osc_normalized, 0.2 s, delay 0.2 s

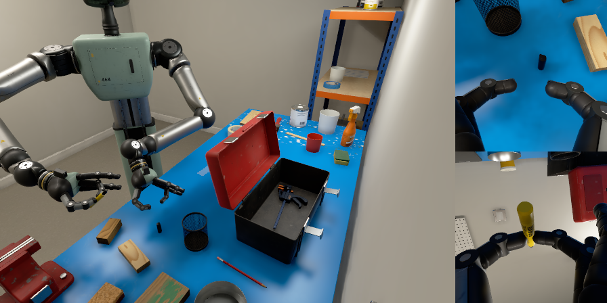R 732 -58 223, 53 83 -17, -84 54 2, 5, tips 0 -14 129, 23 80 144, 0 9 132, -23 79 145. L 639 86 73, 70 26 -66, 29 -95 -7, 32, tips 0 26 129, 23 -103 129, 0 -24 131, -23 -102 130. Camera 1376 138 714, -82 24 -51, 28 96 0

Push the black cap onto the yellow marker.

[0.000, 0.000, 0.000, 0.000, 0.000, 0.000, 1.00, 0.000, 0.000, 0.000, 0.000, 0.000, 0.000, 0.000, 0.000, 0.000, 0.000, 0.000, 0.000, 0.024, -0.012, -0.031, -0.002, -0.006, 0.019, 0.50, 0.000, 0.000, 0.000, 0.000, 0.000, 0.000, 0.000, 0.000, 0.000, 0.000, 0.000, 0.000]
